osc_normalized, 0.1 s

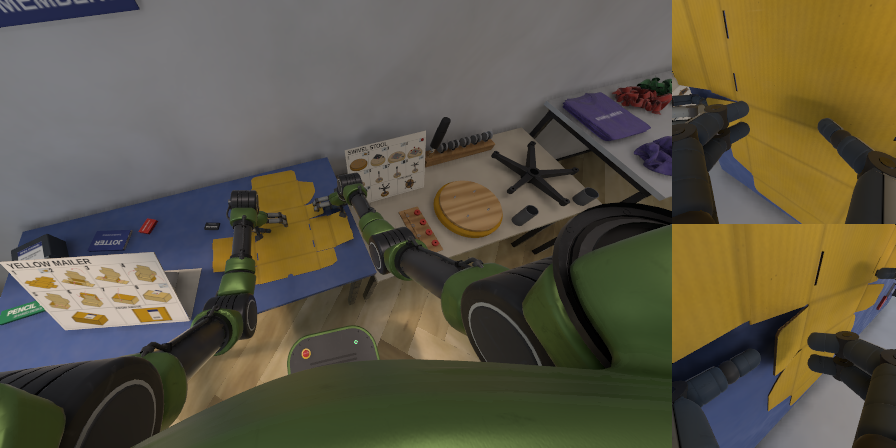R 669 -62 23, 15 70 -69, -22 71 67, 42, tips 0 -30 129, 12 29 130, -12 29 130. L 599 127 57, 12 -50 -86, 1 86 -50, 68, tips 0 43 144, 12 -42 144, -12 -42 144. Base. Camera 100 -13 903, 48 -10 -87, -20 -98 0

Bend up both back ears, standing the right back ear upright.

[0.000, 0.000, 0.000, 0.000, 0.000, 0.000, 0.33, 0.000, -0.003, 0.006, 0.000, 0.000, 0.000, 0.000, 0.000, 0.000, -0.008, -0.016, -0.034, 0.010, 0.002, -0.003, -0.09, 0.000, 0.000, 0.000, 0.000, 0.000, 0.000, 0.000, 0.000, 0.000, 0.000, 0.000, 0.000]
